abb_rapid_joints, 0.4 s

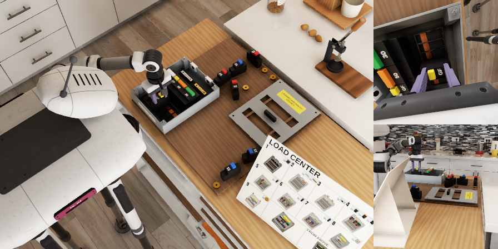R joints -100 103 58 138 57 100 46, 478 119 86, 0 0 -100, -100 1 0, 39. Torso joints 527. Base. Camera -8 -806 1476, 30 45 -84, 78 -62 -6
MoveAbsJ [-100.1,103.0,57.8,138.2,56.8,100.2,45.8], vmax, fine, tool0;
g_MoveTo 39.4;
Set_torso [526.7];
Set_base [0.0,0.0,0.0];

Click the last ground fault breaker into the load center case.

MoveAbsJ [-100.1,102.3,59.5,139.1,58.4,99.4,45.6], vmax, fine, tool0;
g_MoveTo 0.0;
Set_base [-0.2,-0.1,0.0];
